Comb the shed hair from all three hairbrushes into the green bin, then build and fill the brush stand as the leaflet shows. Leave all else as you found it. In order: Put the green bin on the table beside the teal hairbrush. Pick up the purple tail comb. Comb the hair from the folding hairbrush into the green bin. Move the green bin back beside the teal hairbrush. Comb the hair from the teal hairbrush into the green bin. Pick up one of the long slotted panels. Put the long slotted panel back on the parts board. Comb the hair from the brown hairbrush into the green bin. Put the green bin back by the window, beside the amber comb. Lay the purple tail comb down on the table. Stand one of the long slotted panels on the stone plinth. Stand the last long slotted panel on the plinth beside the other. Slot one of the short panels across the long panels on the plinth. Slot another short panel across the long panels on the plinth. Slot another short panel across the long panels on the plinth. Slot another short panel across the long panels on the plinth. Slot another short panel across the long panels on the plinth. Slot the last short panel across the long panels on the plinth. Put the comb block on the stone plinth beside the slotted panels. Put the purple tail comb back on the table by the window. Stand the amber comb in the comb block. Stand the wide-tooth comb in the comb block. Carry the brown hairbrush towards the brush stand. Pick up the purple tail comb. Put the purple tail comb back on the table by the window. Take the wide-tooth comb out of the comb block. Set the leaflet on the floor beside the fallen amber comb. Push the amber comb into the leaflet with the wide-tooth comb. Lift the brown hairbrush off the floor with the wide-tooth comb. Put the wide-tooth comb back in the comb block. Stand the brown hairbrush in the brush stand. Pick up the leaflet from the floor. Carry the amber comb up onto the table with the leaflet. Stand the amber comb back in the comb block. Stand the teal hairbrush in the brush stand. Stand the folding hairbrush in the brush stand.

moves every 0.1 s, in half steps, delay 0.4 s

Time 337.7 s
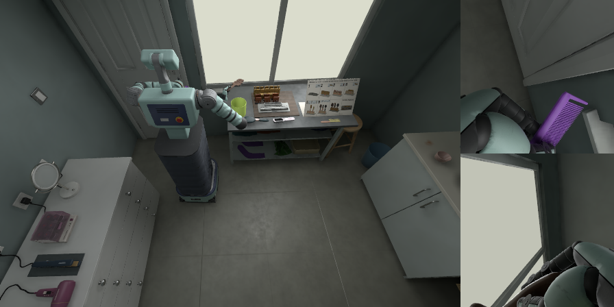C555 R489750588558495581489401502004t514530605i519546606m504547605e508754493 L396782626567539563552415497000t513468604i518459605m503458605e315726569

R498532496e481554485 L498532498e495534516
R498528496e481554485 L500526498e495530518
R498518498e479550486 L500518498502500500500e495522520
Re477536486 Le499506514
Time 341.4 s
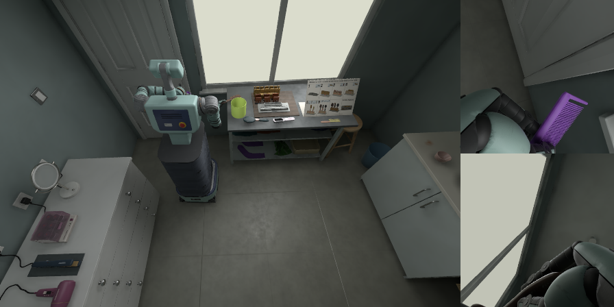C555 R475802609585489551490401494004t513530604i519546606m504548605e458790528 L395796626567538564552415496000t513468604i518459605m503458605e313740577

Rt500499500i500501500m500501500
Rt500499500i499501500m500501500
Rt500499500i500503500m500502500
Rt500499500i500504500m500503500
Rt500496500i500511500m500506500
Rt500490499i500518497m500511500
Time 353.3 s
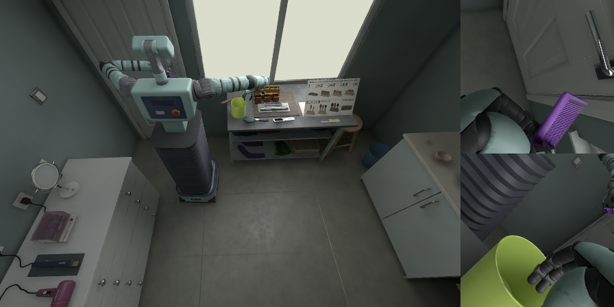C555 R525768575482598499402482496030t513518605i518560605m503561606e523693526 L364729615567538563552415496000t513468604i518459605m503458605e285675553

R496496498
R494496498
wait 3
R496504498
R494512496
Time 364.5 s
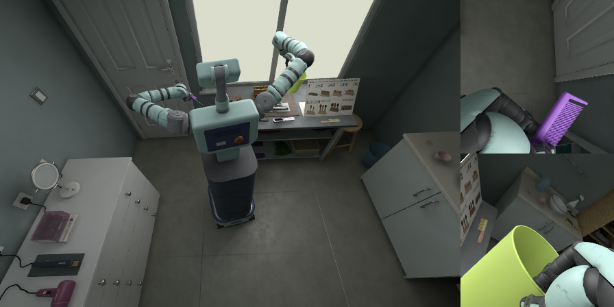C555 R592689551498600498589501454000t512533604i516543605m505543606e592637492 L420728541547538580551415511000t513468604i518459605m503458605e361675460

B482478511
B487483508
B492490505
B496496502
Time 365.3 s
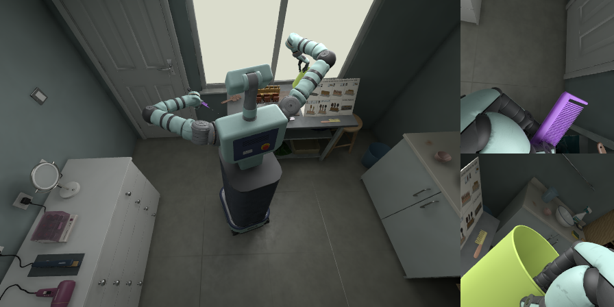C555 R611689546498600498592501461000t512533604i516543605m505543606e615637488 L439728522540538583550415515000t513468604i518459605m503458605e387675437

B493466514
B492458517
B491452519
B490446521
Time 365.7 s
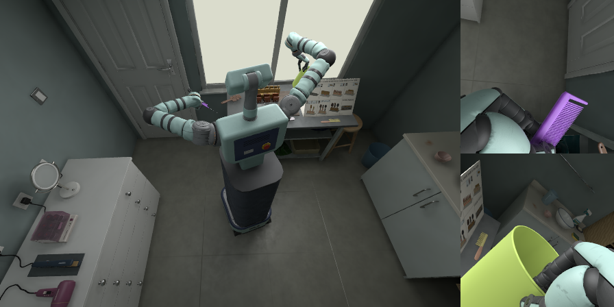C555 R611688548499600498593500462000t512533604i516543605m505543606e619637489 L440729522540538584549414516000t513468604i518459605m503458605e392675436

B489441524
B489437526
B488435526
B487433527
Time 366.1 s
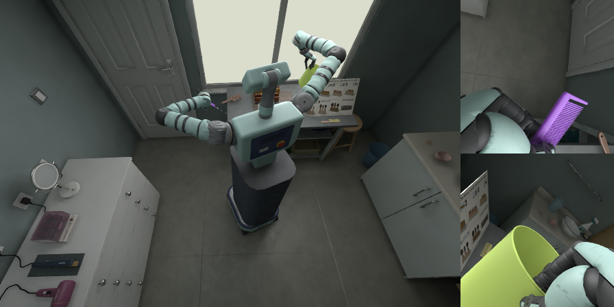C555 R625688555499600498594501467000t512533604i516543605m505543606e634637497 L455728520535538585549415518000t513468604i518459605m503458605e409675432

B487431527
B488431527
B488432527
B488435526
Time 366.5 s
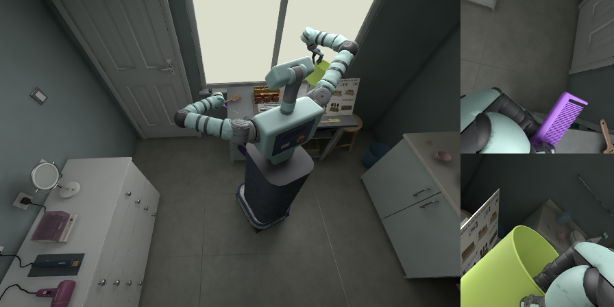C555 R640688568499600498597500474000t512533604i516543605m505543606e654637510 L474729520529538588547414522000t513468604i518459605m503458605e435675428

B489438525
B490442523
B490447521
B491453519
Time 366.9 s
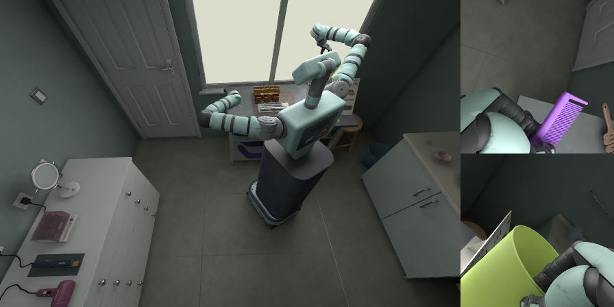C555 R658689583499600498598501482000t512533604i516543605m505543606e676637526 L496728521521538590545415526000t513468604i518459605m503458605e464675426

B492460516
B493467513
B495474511
B497483507
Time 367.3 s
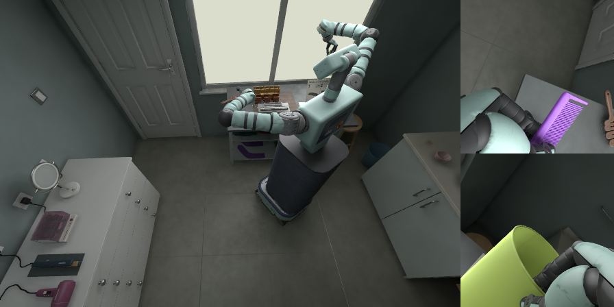C555 R672689597499600497599501489000t512533604i516543605m505543606e693637541 L515729524515538591543415529000t513468604i518459605m503458605e489675427

B498491503
hold
hold
hold
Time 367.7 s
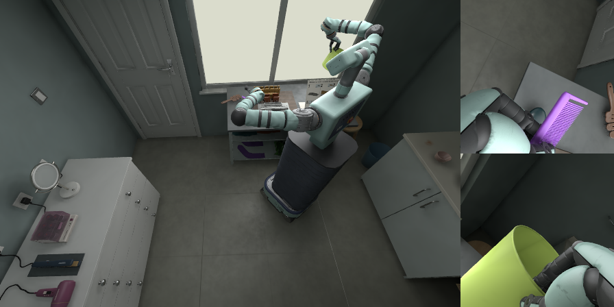C555 R679689605499600497600501494000t512533604i516543605m505543606e703637551 L525728526511538592542415531000t513468604i518459605m503458605e504675427

hold
hold
hold
hold
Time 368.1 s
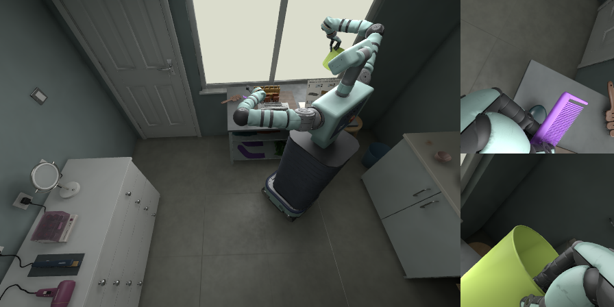C555 R680689606499600497600500494000t512533604i516543605m505543606e704637552 L526729526510538592542415531000t513468604i518459605m503458605e507675428

hold
R502500497501494498500
R510508497501486498500
R522520501501474498500
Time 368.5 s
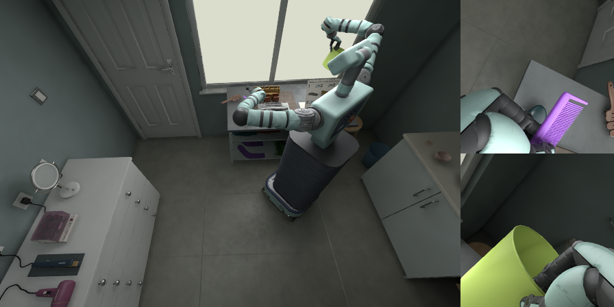C555 R680689607499600497600501494000t512533604i516543605m505543606e705637552 L527729526510538592542415531000t513468604i518459605m503458605e506675428

R531530505502464497500
R533540509504456495500
R531548512504452495500
R519556519504454495500
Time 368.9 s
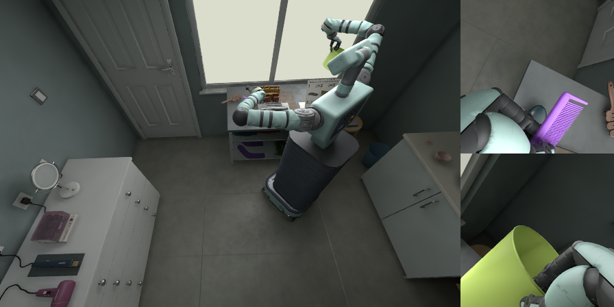C555 R681690607500600498600500499000t512533604i516543605m505543606e706638552 L526729526510538592542415531000t513468604i518459605m503458605e506675428

R504566525505458496500
R488574533505460496500
R476578540504462498500
R472582542506464499500
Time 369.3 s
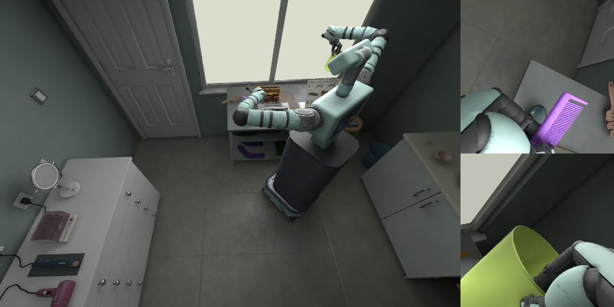C555 R688699609503600500595497531000t512533604i516543605m505543606e715644549 L527729526510538592542415531000t513468604i518459605m503458605e506675428

R472584542506464499500
R472582542507464498500
R472582542507464498500
R472582542506464499500
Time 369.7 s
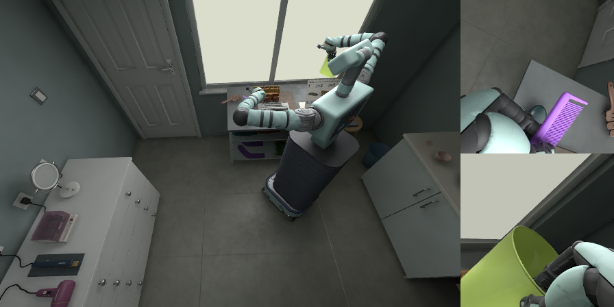C555 R686716617506600504581493558000t512533604i516543605m505543606e714648552 L526729526510538592542415531000t513468604i518459605m503458605e506675428

R471582543506462499500
R471584543507462498500
R472582542507466498500
R477578535506470499500
